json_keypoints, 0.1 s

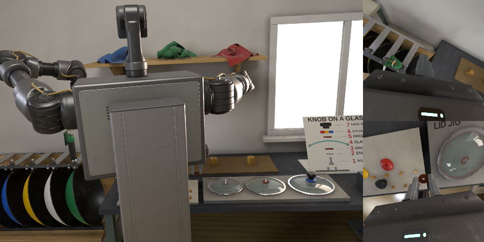R 379 -266 911, 0 0 -100, -20 -98 0, 25. L 632 201 1168, 70 1 -71, 1 -100 0, 0. Base. Camera -861 87 1497, 94 -22 -26, -24 -97 -5
{"right": {"points": [379.3, -266.1, 1031.5, 383.6, -243.9, 911.5, 374.5, -287.8, 911.4]}, "left": {"points": [547.7, 199.9, 1253.3, 632.2, 190.7, 1168.0, 632.1, 210.7, 1168.0]}, "base": [0.0, 0.0, 0.000]}

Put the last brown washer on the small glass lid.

{"right": {"points": [369.1, -320.2, 1026.1, 373.0, -300.5, 906.0, 364.6, -340.6, 906.2]}, "left": {"points": [547.6, 200.2, 1253.2, 632.1, 190.9, 1167.9, 631.9, 211.3, 1168.0]}}
